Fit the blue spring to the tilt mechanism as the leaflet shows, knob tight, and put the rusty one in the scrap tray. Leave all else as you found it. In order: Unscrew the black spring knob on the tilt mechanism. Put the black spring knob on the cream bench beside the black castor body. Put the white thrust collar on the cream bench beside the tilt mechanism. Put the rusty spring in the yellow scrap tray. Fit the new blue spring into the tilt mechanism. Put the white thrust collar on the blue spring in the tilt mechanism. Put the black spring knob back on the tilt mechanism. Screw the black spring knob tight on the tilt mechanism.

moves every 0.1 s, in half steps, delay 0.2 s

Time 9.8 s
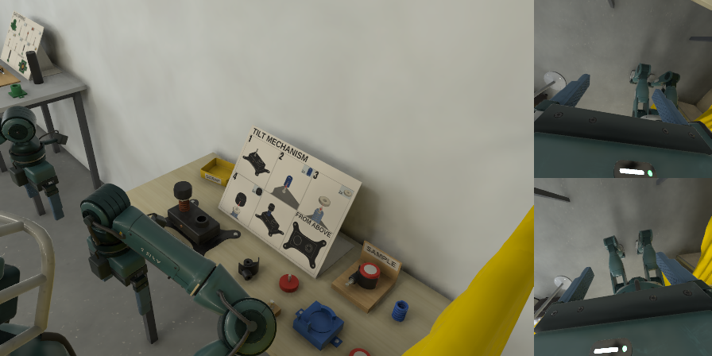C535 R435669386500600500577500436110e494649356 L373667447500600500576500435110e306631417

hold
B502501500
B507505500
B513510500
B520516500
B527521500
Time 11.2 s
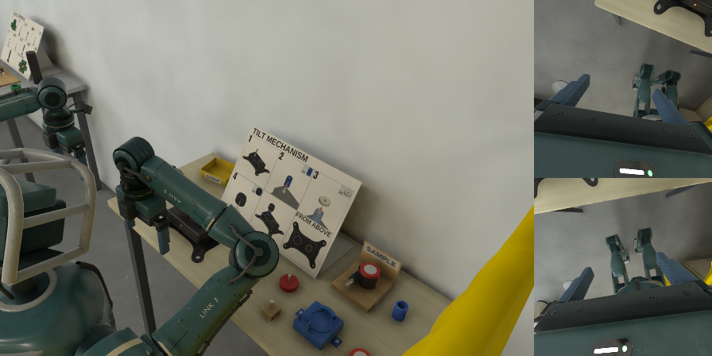C535 R437669431500600500577500436110e496649401 L375667492500600501576500435110e308631462

B549537501
B547535500
B544533500
B539529501
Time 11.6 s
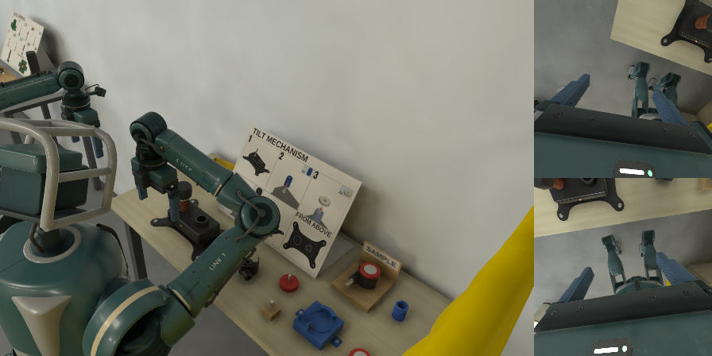C535 R438669455500600500577500436110e497649421 L376667515500600500576500436110e309631482

B534526501
B529522500
B523517500
B516512500
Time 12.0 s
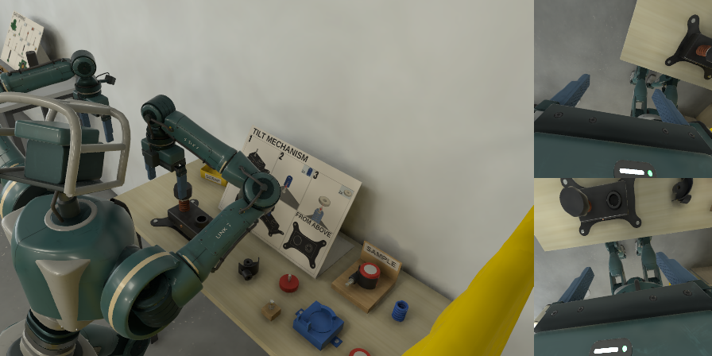C535 R439669475500600500577500437110e498649442 L376667535500600500577500436110e310631503

B509507500
hold
hold
hold
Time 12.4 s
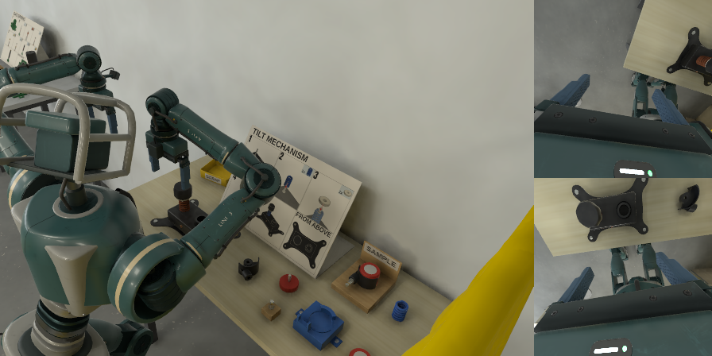C535 R439669482500600500577500437110e499649452 L377667543500600500577500436110e311631512

hold
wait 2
L497500501
L492502504499496497500
L486504508500494496500
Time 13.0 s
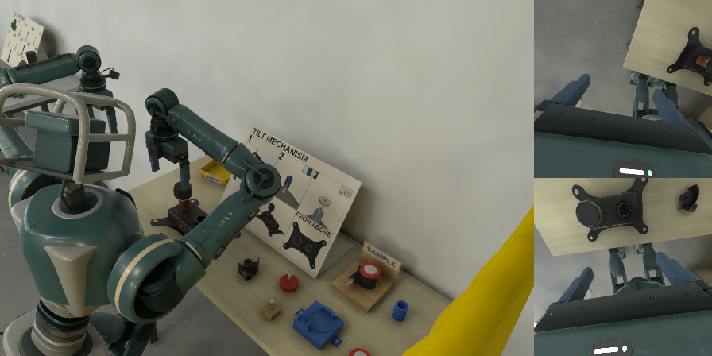C535 R439669482500600500577500437110e499649452 L377667542500600500577500436110e311631512

L481506512498492493500e482518496
L475510514498490493500e479520492
L473512515496488492500e476528495
L470516517497488490500e473540498
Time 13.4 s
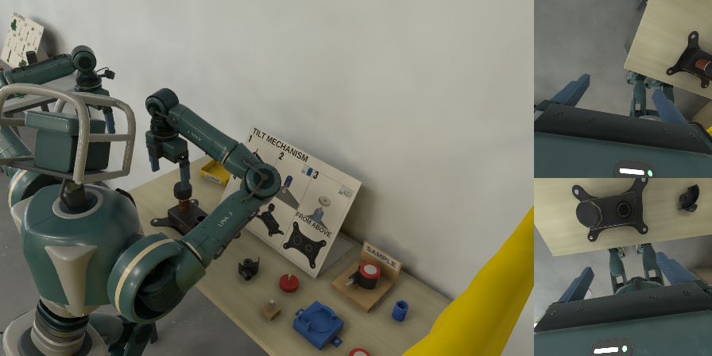C535 R439669482500600500577500437110e499649452 L374668544504600499579497439110e308634512

L470522519495488490500e473544498
L470528519493488489500e474550501
L473534520492488488500e475556504
L480540520492490486500e481562510
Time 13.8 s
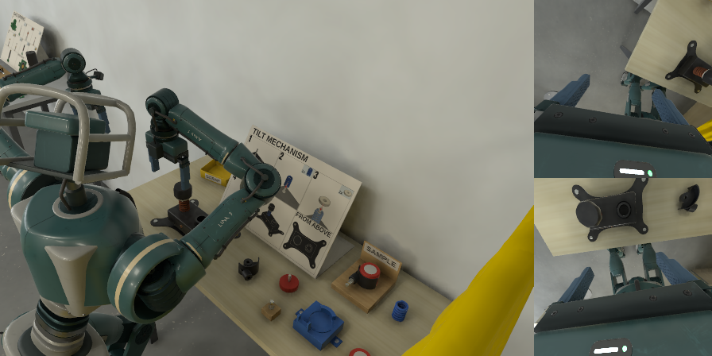C535 R439669482500600500577500437110e499649452 L367672548511599497584489447110e303642511

L489544519492492488500e486564514
L500546517489496489500e494566521
L511546515489498489500e505560527
L520546514490502492500e511560532
